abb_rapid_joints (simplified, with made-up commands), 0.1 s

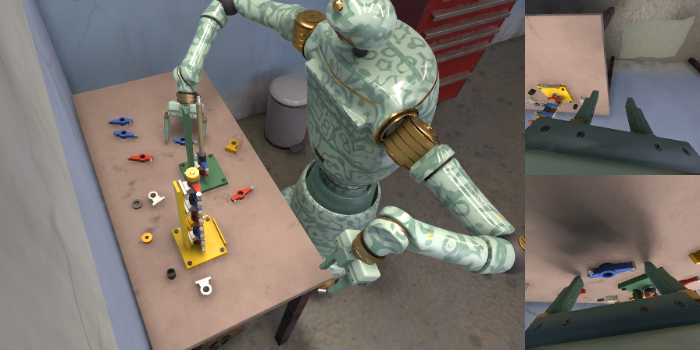R joints 101 66 -115 106 110 -34 -26, 530 -259 22, 29 52 -81, -87 49 0, 108. L joints 142 108 -116 138 110 -97 50, 403 403 179, 41 -8 -91, 21 98 1, 48. Torso joints 193. Base. Camera 759 621 1018, -32 -51 -80, -90 44 8
T_ROB_R: MoveAbsJ [101.4,66.2,-115.4,105.9,110.2,-34.2,-25.6], v10, fine, tool0;
T_ROB_R: g_MoveTo 108.4;
T_ROB_L: MoveAbsJ [142.0,107.8,-116.0,138.2,110.1,-96.8,49.8], v10, fine, tool0;
T_ROB_L: g_MoveTo 48.0;
Set_torso [193.3];
Set_base [0.0,0.0,0.0];

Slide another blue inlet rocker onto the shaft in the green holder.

T_ROB_R: MoveAbsJ [95.8,68.1,-111.4,104.6,117.9,-29.8,-38.2], v300, fine, tool0;
Set_base [0.1,-0.1,0.0];
